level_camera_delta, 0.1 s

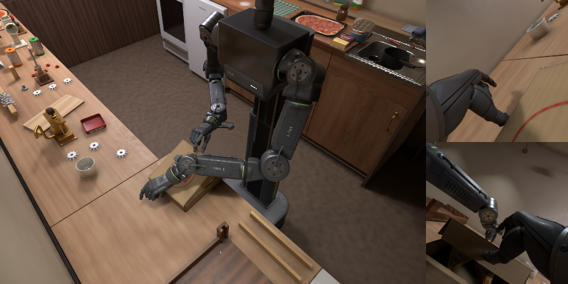R -62 851 762, -30 64 -70, -41 -75 -51, 31, tips 13 9 104, 13 68 105, 5 37 63, -8 34 55, -18 33 50. L -233 923 597, -31 94 -14, 87 34 35, 46, tips 12 0 105, 13 -81 105, 5 -37 62, -8 -34 56, -18 -33 50. Base. Camera 970, 0 73 69, 100 1 0

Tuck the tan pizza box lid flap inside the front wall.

R491505490500500500498t499502500i500500500m500500500l500500499 L501500501500500500502t501502500i500501500m500500500r500500500l500500499 B500500500
